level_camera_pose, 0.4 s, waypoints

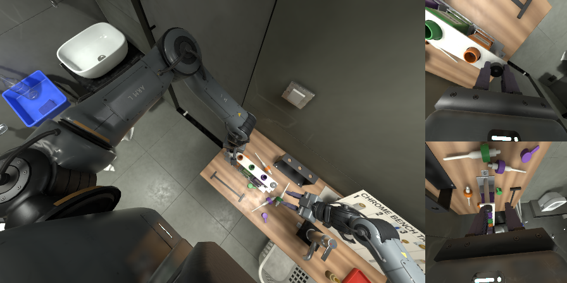R 325 743 -13, -49 82 30, -53 0 -85, 39. L 98 778 217, 0 100 0, -95 0 31, 27. Base. Camera 1814, 0 95 32, 100 0 0
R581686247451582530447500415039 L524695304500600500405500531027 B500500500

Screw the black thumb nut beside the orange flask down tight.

L524695304500600500414500550037
